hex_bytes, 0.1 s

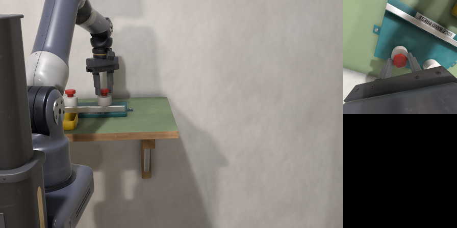R -243 338 1506, 1 100 0, -70 1 -72, 43. Camera 406, 0 27 96, 100 0 0

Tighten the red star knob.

7FF8008007F980B5429BA
